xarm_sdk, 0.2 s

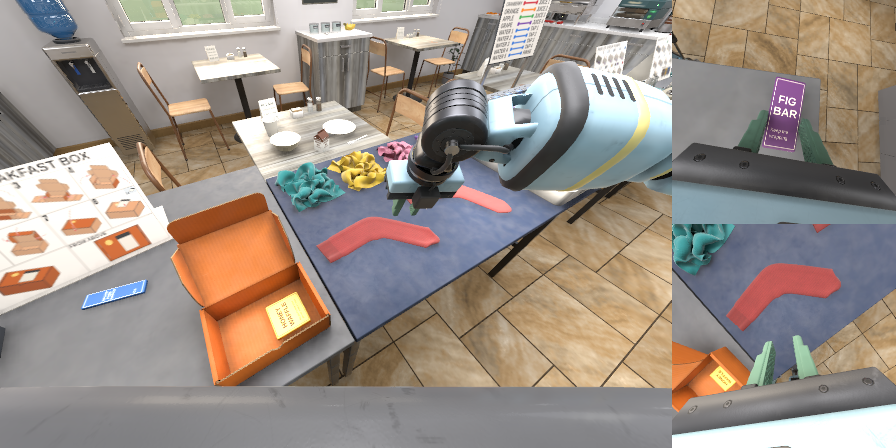R 495 -141 246, 28 1 -96, 3 -100 0, 26. L 15 698 65, -50 -20 -84, -39 92 1, 44. Base. Head 0 48. Camera 164 0 566, 67 0 -74, 0 -100 0
right.set_servo_cartesian([494.8, -140.5, 246.1, 179.8, -16.1, 2.1])
right.set_gripper_position(203)
left.set_servo_cartesian([14.7, 698.0, 65.1, 179.3, -32.4, -156.9])
left.set_gripper_position(342)
base.move(0.0, 0.0, 0.0)
head.move(0.0, 48.0)

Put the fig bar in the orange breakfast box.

right.set_servo_cartesian([495.1, -140.3, 245.5, 179.8, -16.1, 2.1])
left.set_servo_cartesian([15.3, 698.0, 76.5, 179.4, -32.6, -156.9])
left.set_gripper_position(319)
base.move(-0.1, -0.1, 0.0)
head.move(0.2, 47.9)
